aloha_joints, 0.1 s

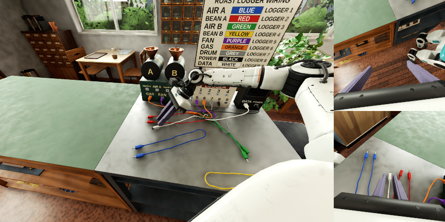R joints 98 61 -109 94 -54 53 -57, 515 -211 898, 15 60 -79, 97 -25 -1, 24. L joints 94 97 -69 121 -70 98 -22, 327 392 1021, 16 -20 -97, -77 -64 0, 128. Torso joints 323. Base. Head -29 40. Camera 144 -41 1302, 67 -37 -64, -49 -87 0
[1.649, 1.694, -1.198, 2.118, -1.227, 1.716, -0.381, 1.00, 1.716, 1.062, -1.908, 1.638, -0.950, 0.925, -1.001, 0.19, 0.323, 0.000, 0.000, 0.000, -0.506, 0.700]

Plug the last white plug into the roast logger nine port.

[1.650, 1.695, -1.197, 2.119, -1.226, 1.716, -0.381, 1.00, 1.668, 1.001, -1.893, 1.577, -0.930, 0.926, -1.068, 0.19, 0.323, 0.000, 0.000, 0.000, -0.506, 0.700]
